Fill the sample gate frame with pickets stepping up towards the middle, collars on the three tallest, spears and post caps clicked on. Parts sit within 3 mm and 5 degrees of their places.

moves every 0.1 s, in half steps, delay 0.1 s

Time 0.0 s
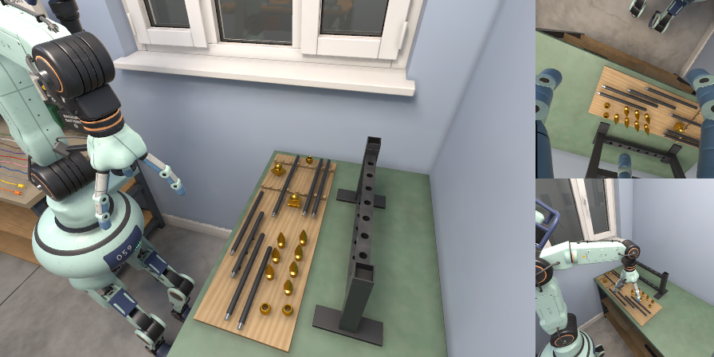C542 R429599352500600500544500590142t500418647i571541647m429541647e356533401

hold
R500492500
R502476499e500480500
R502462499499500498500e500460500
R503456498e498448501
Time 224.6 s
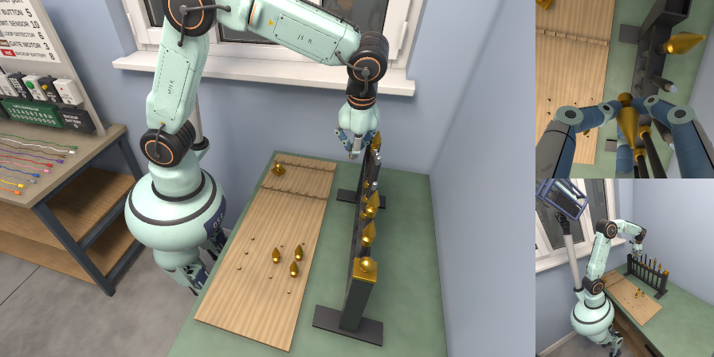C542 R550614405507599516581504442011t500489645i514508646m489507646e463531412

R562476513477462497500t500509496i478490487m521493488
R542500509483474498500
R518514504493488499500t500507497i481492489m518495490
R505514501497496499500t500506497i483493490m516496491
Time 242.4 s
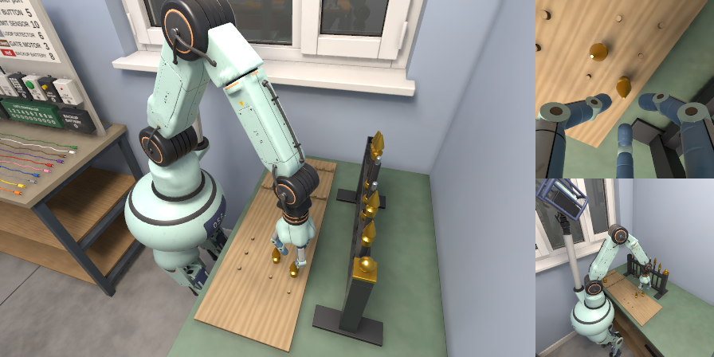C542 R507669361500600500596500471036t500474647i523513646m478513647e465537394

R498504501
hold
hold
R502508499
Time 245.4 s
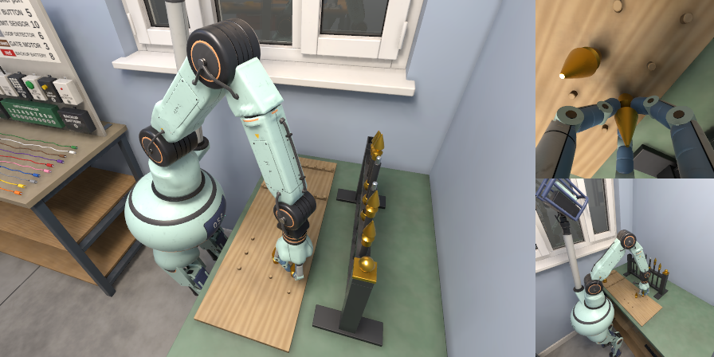C542 R507687361500600500596500472015t500486647i514508647m486508647e476547386

Rt500512494i487492492m515491491
hold
hold
R500494500
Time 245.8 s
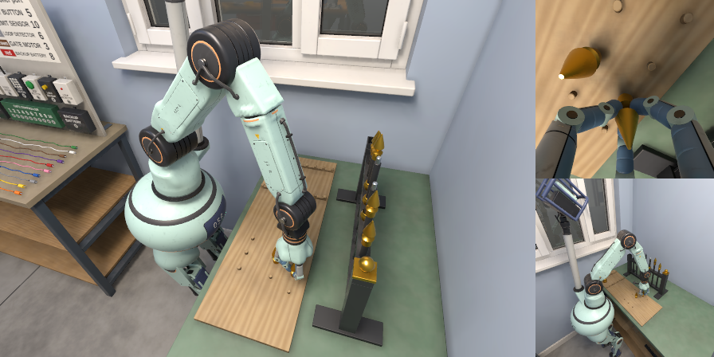C542 R507687361500600500596500472012t500488646i513508646m488508646e476547386

R500486500
R503472501
R507456501501502502500
R520434503503504501500
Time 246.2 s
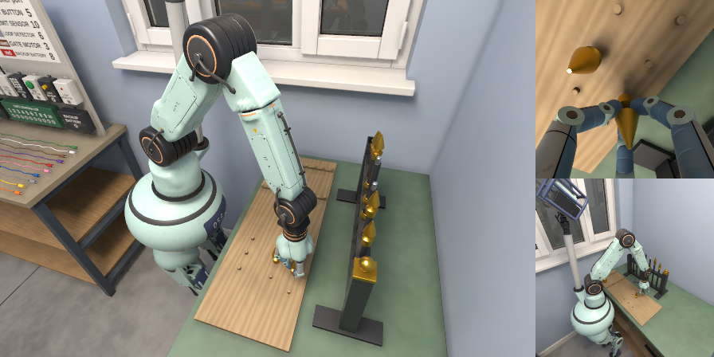C542 R507683361500600500596500472012t500488646i513508646m488508646e474545388

R531416506503504501500
R542402509503504501500i486492492m516490491
R552392510504502500500t500512494i484491490m518489489
R556390510503502498500t500514493i482490489m520488488
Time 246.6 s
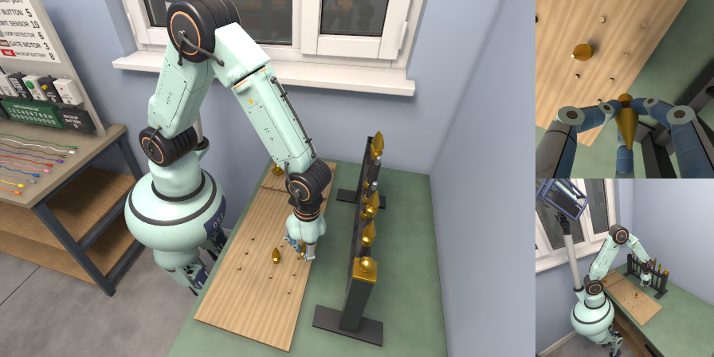C542 R515663362500600501595501469012t500488646i513508646m488507646e467537395

R559390510501502497500i481490488m521488487
R555390512501502497500
R554388513503504498500
R548388512503506501500
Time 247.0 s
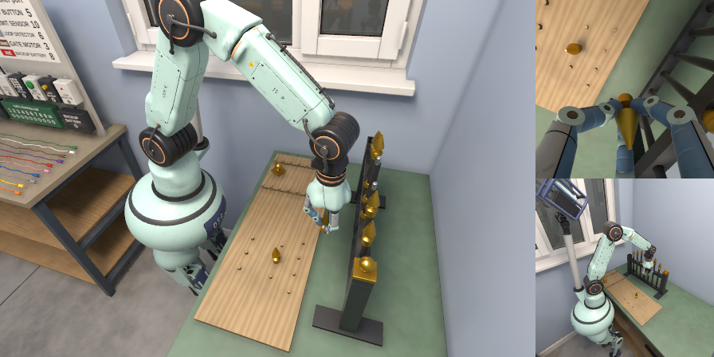C542 R527638365502600502595499468011t500489646i513508646m488507647e461532401

R544384512504506502500
R543384510504506502500
R546388508501504502500
R557402507496498498500
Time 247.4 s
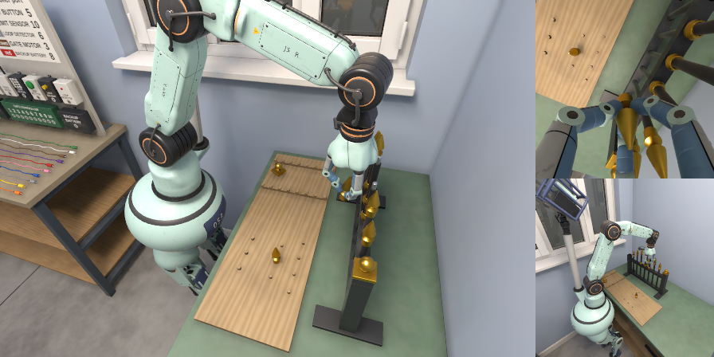C542 R537613368501600504593501463011t500489646i513508646m488507647e460531404

R562424504494494494500
R558456501493492492500
R546488499496492493500
R528506500498494497500t500511495i483491490m518490489
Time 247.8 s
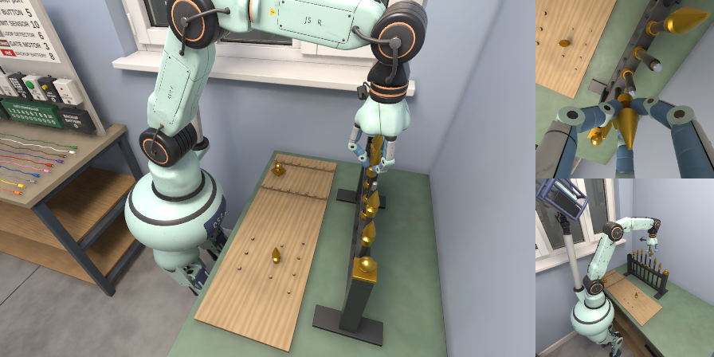C542 R549599368505600500594496467011t500489646i513508646m488507647e465534404

R513512499499496498500t500509496i486493492m515491491
R504510500
R500504500
hold
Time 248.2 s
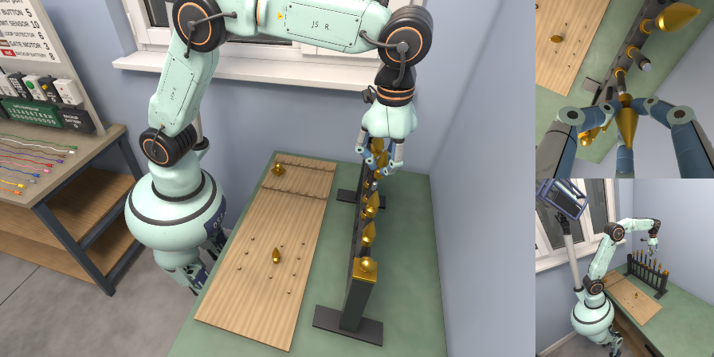C542 R552601368506600500595494470012t500488646i513508646m488507647e468535403

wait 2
R499504498
R499508498
R499510498499500503500
R497510499
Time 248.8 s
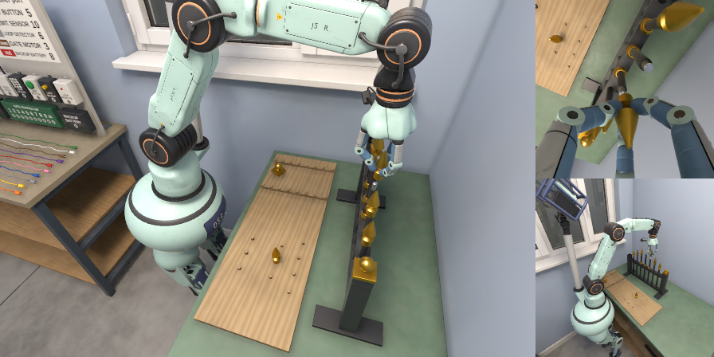C542 R552602368506600500595494470012t500488646i513508646m488507647e468535403

R497510499
R499510498498500501500
R499510498
R500512500
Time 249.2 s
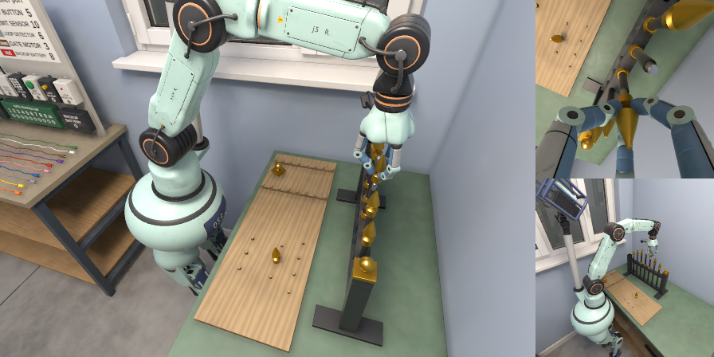C542 R551604368504600499595495470012t500488646i513508646m488507647e468536403

R500510500
R500510500
R500510500
R500510500
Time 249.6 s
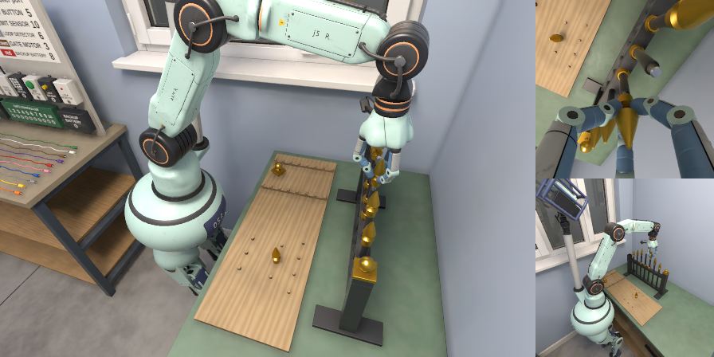C542 R551606368504600499595496470012t500488646i513508646m488507647e469536403

R500512500
R500514500t500510495i483492490m517490489
R500514500t500512494i481491489m519489488
R500516500t500513493i479490487m521488486
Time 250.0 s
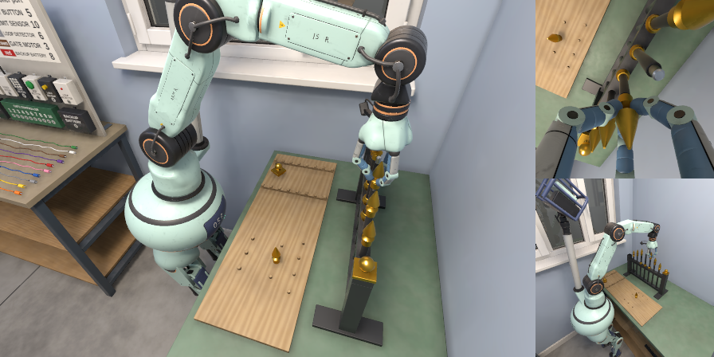C542 R551608368504600498595495470012t500488646i513508646m488507647e469536403

R500518500
R502518499
R500516500501500502500
hold
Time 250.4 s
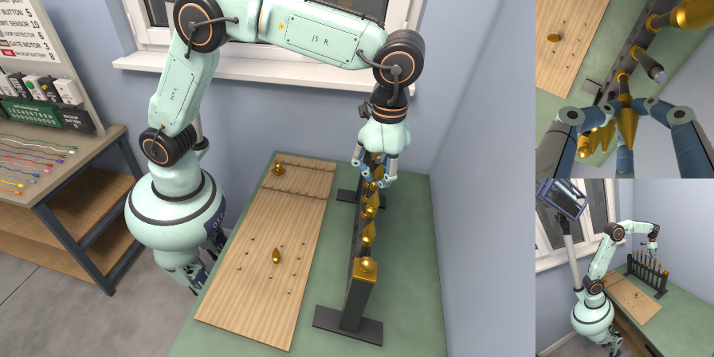C542 R551609368505600498595495470011t500489646i513508646m488507646e469536403

Rt500515492i482489488
hold
R502514499t500511495i486492492m516491491
R502510499t500504499i495497498m505497498
R502506499t500499500i501500500m499500500
